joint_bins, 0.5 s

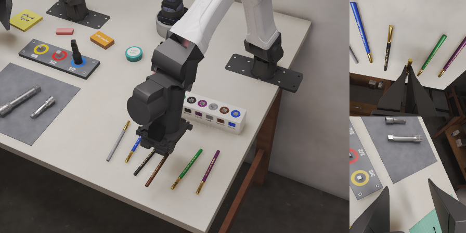R joints -44 -10 127 53 51 58, 317 -358 120, 53 36 -77, 85 -25 46, 75. L joints 13 18 99 46 91 12, 425 212 48, 28 -5 -96, 2 100 -5, 7. Camera 973 543 890, -57 -33 -76, -45 89 -4

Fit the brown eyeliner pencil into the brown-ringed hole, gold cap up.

128 128 128 128 128 128 255 98 113 110 176 96 163 0
